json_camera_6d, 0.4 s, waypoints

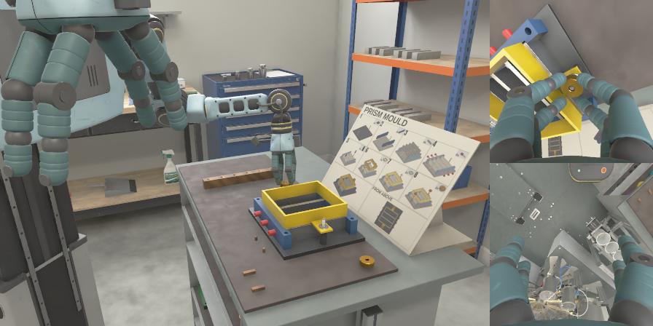R -109 -24 300, 3 93 37, 46 -34 82, 112, tips 19 -66 131, 19 66 131, -19 66 131, -19 -66 131. L 116 44 1069, 9 98 20, 27 -22 94, 12, tips 19 14 131, 19 -14 131, -19 -14 131, -19 15 131. Base. Camera 539, -3 -93 -37
{"right": {"position": [-0.109, -0.024, 0.300], "rotation": [-0.888, -0.139, 0.438, 0.458, -0.340, 0.821], "gripper": 0.112, "thumb": [0.019, -0.066, 0.131], "index": [0.019, 0.066, 0.131], "middle": [-0.019, 0.066, 0.131], "ring": [-0.019, -0.066, 0.131]}, "left": {"position": [0.116, 0.044, 1.069], "rotation": [-0.958, 0.034, 0.284, 0.271, -0.216, 0.938], "gripper": 0.012, "thumb": [0.019, 0.014, 0.131], "index": [0.019, -0.014, 0.131], "middle": [-0.019, -0.014, 0.131], "ring": [-0.019, 0.015, 0.131]}, "base": [0.000, 0.000, 0.000]}

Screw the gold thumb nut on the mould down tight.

{"right": {"position": [-0.109, -0.024, 0.300], "rotation": [-0.888, -0.140, 0.437, 0.458, -0.340, 0.821], "gripper": 0.112, "thumb": [0.019, -0.066, 0.131], "index": [0.019, 0.066, 0.131], "middle": [-0.019, 0.066, 0.131], "ring": [-0.019, -0.066, 0.131]}, "left": {"position": [0.116, 0.052, 1.072], "rotation": [-0.654, 0.209, -0.727, -0.751, -0.064, 0.657], "gripper": 0.012, "thumb": [0.019, 0.014, 0.131], "index": [0.019, -0.014, 0.131], "middle": [-0.019, -0.015, 0.131], "ring": [-0.019, 0.014, 0.131]}, "base": [0.000, 0.000, 0.000]}
